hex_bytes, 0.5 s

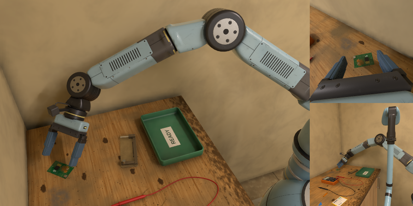R -281 701 553, -31 67 -68, -91 0 41, 88. Camera 1652, 0 66 75, 100 -1 0

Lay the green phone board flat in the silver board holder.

80B83A8148218487D6113
